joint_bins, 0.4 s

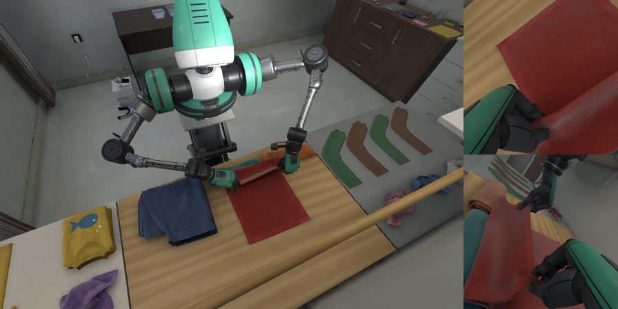R joints 57 52 -64 117 76 -40 -14, 445 -11 875, 11 29 -95, 35 88 31, 0, tips 18 39 124, 23 57 127, 5 53 126, -12 47 121, -28 49 110. L joints -40 128 30 114 101 -50 50, 435 229 877, -47 -10 -88, -88 0 48, 0, tips 14 -40 125, 21 -51 126, 3 -48 126, -12 -47 122, -28 -49 109. Torso joints 229. Base. Camera 894 -192 1738, -57 22 -80, 35 94 1

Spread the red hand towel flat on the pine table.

125 116 131 97 166 132 74 0 128 128 128 128 128 128 128 128 128 128 128 128 128 128 128 107 142 137 102 141 131 114 0 128 128 128 128 128 128 128 128 128 128 128 128 128 128 128 128 128 128 128
